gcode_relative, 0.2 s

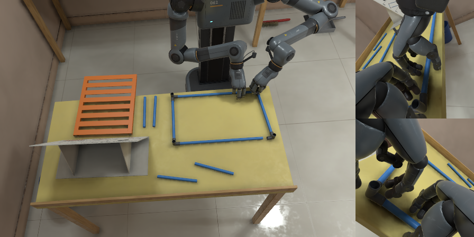R 423 29 796, 0 1 -100, 100 -5 0, 34, tips 17 21 124, 26 72 125, 6 72 124, -13 41 65. L 426 120 817, 0 0 -100, -52 85 0, 35, tips 17 -21 123, 26 -73 125, 6 -72 124, -13 -41 66. Base. Camera 1275 -282 2051, -51 -1 -86, 9 99 -6

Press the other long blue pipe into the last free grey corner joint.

T1 G91 G1 X0.1 Y0.1 Z5.9 A0.0 B0.0 C0.0 S34.5
T2 G91 G1 X0.1 Y0.0 Z4.9 A0.0 B0.0 C0.0 S34.3
